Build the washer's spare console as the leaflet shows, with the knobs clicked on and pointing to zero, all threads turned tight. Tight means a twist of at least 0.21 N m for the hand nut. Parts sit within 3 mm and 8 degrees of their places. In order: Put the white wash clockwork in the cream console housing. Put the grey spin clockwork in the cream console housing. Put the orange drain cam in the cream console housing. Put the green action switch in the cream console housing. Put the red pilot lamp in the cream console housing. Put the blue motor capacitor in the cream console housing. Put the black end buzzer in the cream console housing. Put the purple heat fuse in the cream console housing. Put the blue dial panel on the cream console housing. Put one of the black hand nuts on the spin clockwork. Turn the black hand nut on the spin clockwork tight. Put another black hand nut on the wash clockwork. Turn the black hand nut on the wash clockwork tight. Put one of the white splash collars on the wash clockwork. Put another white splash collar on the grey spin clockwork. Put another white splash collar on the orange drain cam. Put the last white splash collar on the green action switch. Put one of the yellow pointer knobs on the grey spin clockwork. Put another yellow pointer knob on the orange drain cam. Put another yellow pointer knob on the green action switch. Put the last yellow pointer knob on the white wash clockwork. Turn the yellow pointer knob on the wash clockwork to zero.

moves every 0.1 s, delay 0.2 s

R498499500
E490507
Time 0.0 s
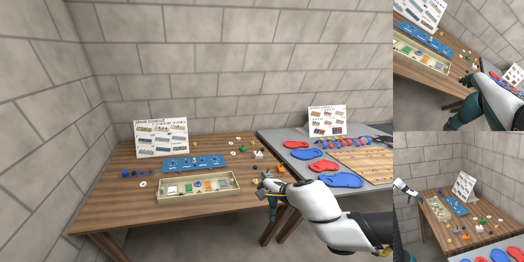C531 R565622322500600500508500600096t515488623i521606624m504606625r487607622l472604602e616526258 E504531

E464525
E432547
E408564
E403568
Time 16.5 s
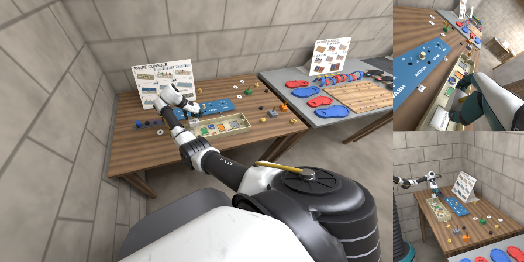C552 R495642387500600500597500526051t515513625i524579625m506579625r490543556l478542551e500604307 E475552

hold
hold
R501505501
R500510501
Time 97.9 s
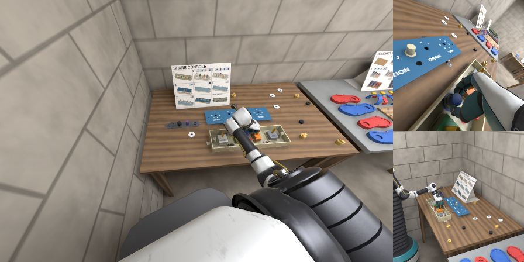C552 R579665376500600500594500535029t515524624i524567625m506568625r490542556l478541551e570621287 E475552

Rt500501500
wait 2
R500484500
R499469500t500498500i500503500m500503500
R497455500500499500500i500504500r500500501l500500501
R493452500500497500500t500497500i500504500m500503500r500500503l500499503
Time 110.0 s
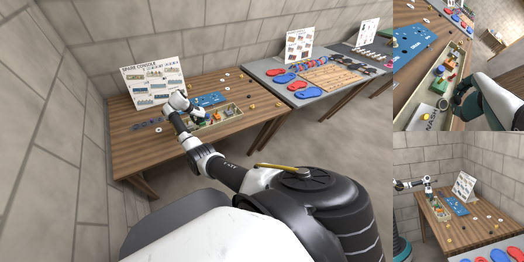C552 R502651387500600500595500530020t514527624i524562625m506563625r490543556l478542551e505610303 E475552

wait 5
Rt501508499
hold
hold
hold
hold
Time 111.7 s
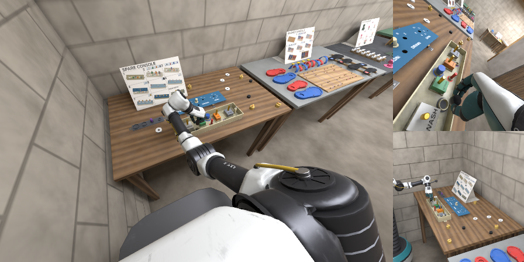C552 R502652387500600500595500530020t514527624i524562625m506563625r490543556l478542551e505610303 E475552

R500519499
R500511499
R500507499
R500506499
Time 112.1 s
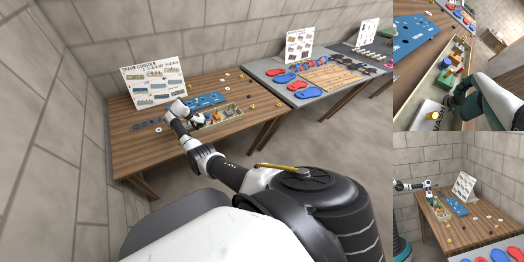C552 R502664387500600500595500530020t514527624i524562625m506563625r490543556l478542551e505610304 E475552

R499505499
R500505499
R500503498
hold
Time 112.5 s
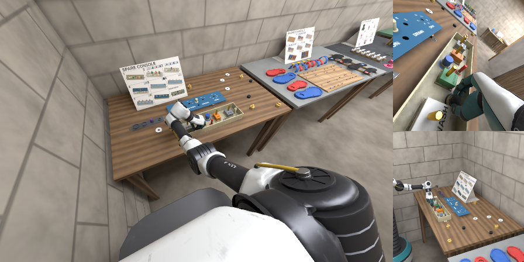C552 R502667387500600500595500530020t514527624i524562625m506563625r490543556l478542551e506610304 E475552

hold
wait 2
R499498499t501504499i500499500m500498499
R499497499t499500500i500499500m500499500
Rt500498500i500502500m500502500
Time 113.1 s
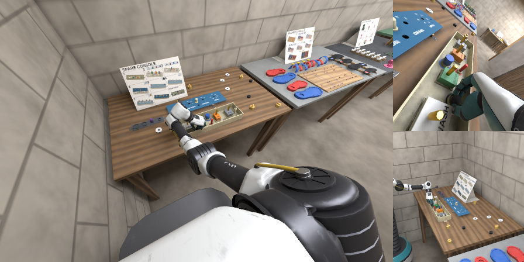C552 R502668387500600500595500530020t514527624i524562625m506563625r490543556l478542551e506610304 E475552

Rt500497500i500503500m500503500
hold
hold
hold
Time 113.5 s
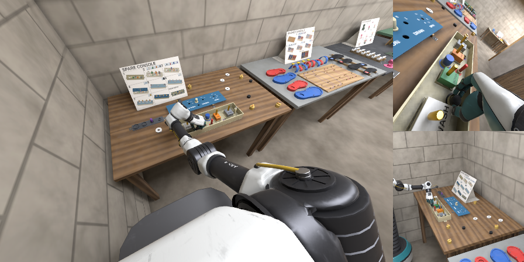C552 R502668387500600500595500530024t514525624i524563625m506565625r490543556l478542551e505610304 E475552

hold
R500483498
R500467498t501502500i500501500r500498510l501497509
R499453499t501504500r500498507l501498507
R499450499i500501500r500499505
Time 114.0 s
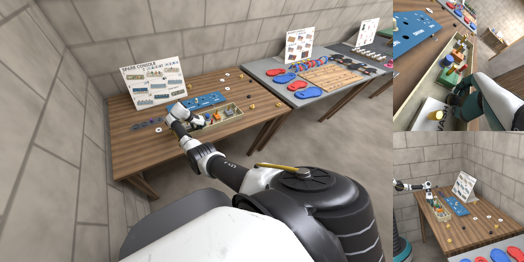C552 R502666387500600500595500530027t514523624i524565626m506566625r490543556l478542551e506610304 E475552

R499453499r500500502l500500502
R499464498r500500502
R499479499r500500502
Rr500500502l501500501
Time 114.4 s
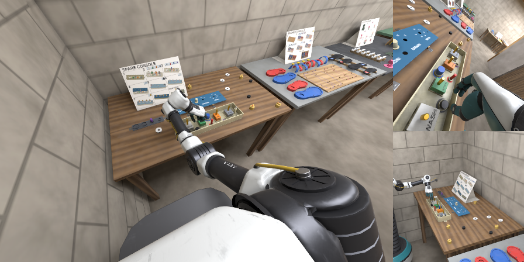C552 R502647387499600500595500530024t515527624i524566626m506566625r490541563l478540558e504609304 E475552

R500498499
hold
hold
B502499504
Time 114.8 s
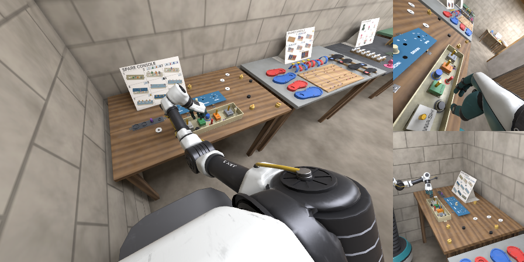C552 R502642387500600500595500530024t515527624i524566626m506566625r490541566l479539559e504608305 E475552

B506497516
B513493533
B519490548
B523488559
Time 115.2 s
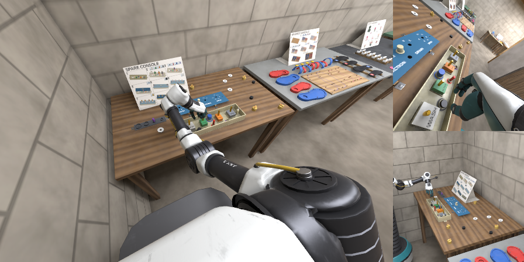C552 R502642388500600500595500530024t515527624i524566626m506566625r490541566l479539560e505608305 E475552

B526487565
B526488565
R498498498 B523489558
B519491549
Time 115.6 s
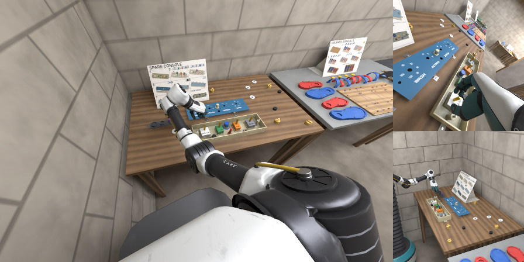C552 R502642387500600500595500530024t515527624i524566626m506566625r490541566l479539560e505608303 E475552

B513493534
B506497516
hold
hold
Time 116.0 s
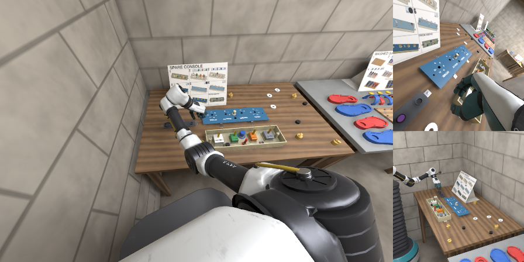C552 R502642386500600500595500530024t515527624i524566626m506566625r490541566l479539560e504609302 E475552

hold
hold
hold
hold
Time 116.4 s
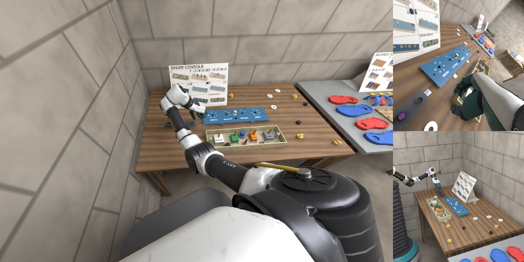C552 R502642387500600500595500530024t515527624i524566626m506566625r490541566l479539560e504609305 E475552

hold
hold
R496498500500491500500
R492498504500482500500
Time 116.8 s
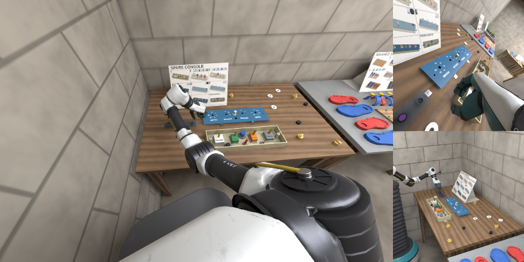C552 R502642387500600500595500530024t515527624i524566626m506566625r490541566l479539560e504608304 E475552

R488498505500476500500
R487498506500472500500
R487499506501470500500
R487498506501470500500
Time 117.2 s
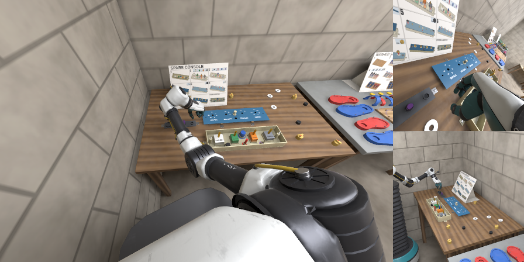C552 R498642389500600499584501554024t515527624i524566626m506566625r490541566l479539560e504610302 E475552

R486498506501470500500
R486498506500470500500
R487499506500470500500
R487498507501471500500
